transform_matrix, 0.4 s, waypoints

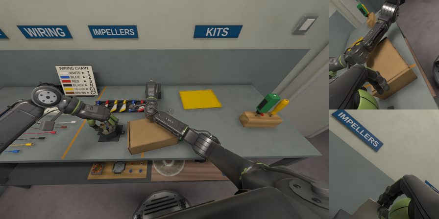R 704 -53 157, 86 -18 -48, 47 -8 88, 0, tips 15 42 122, 24 52 125, 6 54 125, -9 40 58, -21 40 52. L 426 179 155, 0 1 -100, -5 100 1, 32, tips 15 -23 124, 24 -70 125, 6 -71 125, -10 -40 66, -21 -39 60. Base. Head -12 46. Camera 102 -15 568, 68 -14 -72, -21 -98 0
right matrix: 0.193 0.473 0.860 0.704 0.981 -0.082 -0.176 -0.053 -0.013 0.877 -0.479 0.157; gripper: 0.000; thumb: 0.015 0.042 0.122; index: 0.024 0.052 0.125; middle: 0.006 0.054 0.125; ring: -0.009 0.040 0.058; little: -0.021 0.040 0.052
left matrix: -0.999 -0.049 0.000 0.426 -0.049 0.999 0.006 0.179 -0.001 0.006 -1.000 0.155; gripper: 0.032; thumb: 0.015 -0.023 0.124; index: 0.024 -0.070 0.125; middle: 0.006 -0.071 0.125; ring: -0.010 -0.040 0.066; little: -0.021 -0.039 0.060
base: 0.000 0.000 0.000
head: -0.208 0.803

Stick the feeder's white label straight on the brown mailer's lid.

right matrix: 0.195 0.370 0.908 0.687 0.981 -0.063 -0.185 -0.050 -0.011 0.927 -0.376 0.189; thumb: 0.017 0.050 0.120; index: 0.022 0.046 0.123; middle: 0.006 0.049 0.122; ring: -0.010 0.042 0.056; little: -0.021 0.041 0.051
left matrix: -0.999 -0.049 0.001 0.426 -0.049 0.999 0.007 0.179 -0.001 0.007 -1.000 0.155
